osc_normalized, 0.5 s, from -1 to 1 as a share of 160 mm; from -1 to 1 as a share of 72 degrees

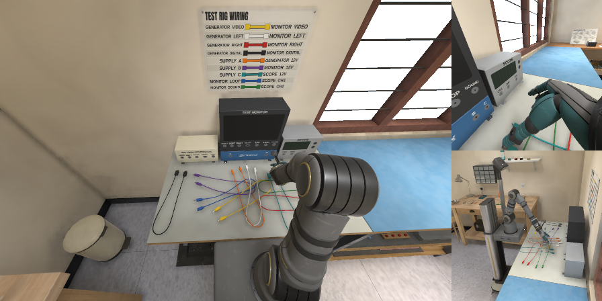R 486 -150 142, 71 9 -70, 8 -100 -5, 61, tips 13 -11 103, 13 89 104, 5 37 63. Base. Head -3 45. Camera 21 154 718, 71 -4 -71, -5 -100 0

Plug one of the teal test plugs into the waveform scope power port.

[-0.071, -0.015, -0.047, -0.023, -0.011, -0.045, -0.52, 0.000, 0.000, 0.000, 0.000, 0.000, 0.000, 0.000, 0.000, 0.000, 0.000, 0.000, 0.000, 0.000, 0.000]
